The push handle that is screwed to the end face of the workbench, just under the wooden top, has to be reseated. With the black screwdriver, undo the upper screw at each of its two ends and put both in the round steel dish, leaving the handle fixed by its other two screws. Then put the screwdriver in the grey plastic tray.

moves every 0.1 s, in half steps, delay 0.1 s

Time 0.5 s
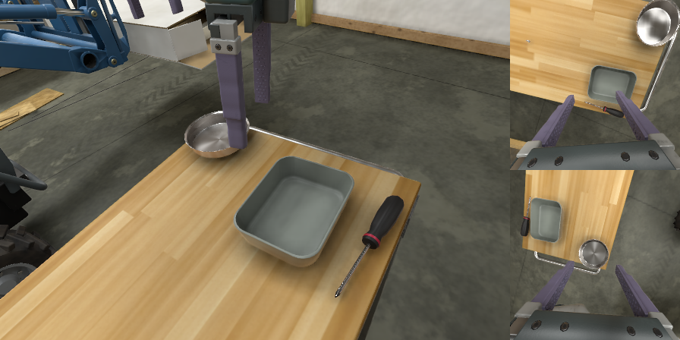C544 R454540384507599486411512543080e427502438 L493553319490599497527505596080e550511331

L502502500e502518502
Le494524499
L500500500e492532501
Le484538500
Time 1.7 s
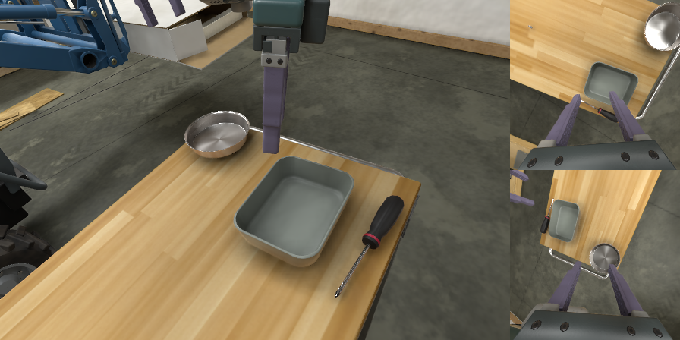C544 R458542381522595477409528532052e425506441 L499560319485599495511507599056e557520336

R542514471459474462500 L582574509498444518500e572582609
R540512469452476463500 L584576507496440518500e577554621
R538510469448482465500 L584574507496440518500e563546632
R534510470446488469500 L586574505496440518500e538548640
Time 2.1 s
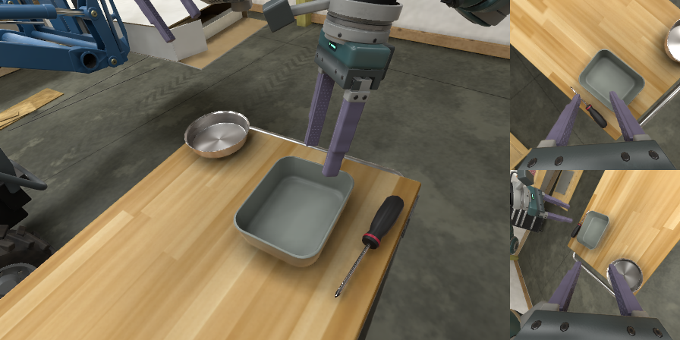C544 R466545375549577458417555504052e423520448 L514574321476596485473508596056e569537355

R528512473445496473500 L586574505498442518500e511552643
R522514475443502476500 L584574507498444518500
R515518476442510480500 L574568508496450516500
R509520477441516486500 L564556506496456514500
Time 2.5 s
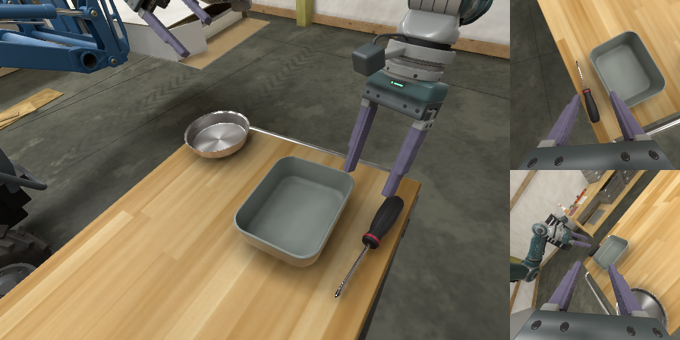C544 R471547370561547436428566479052e427537458 L531588322471592474438503578056e574546382

R502522482445524491500 L546540504499468510500
R496524487448532497500 L528526504499480506500
R489528494453540502500 L512512502
R484534500459546507500
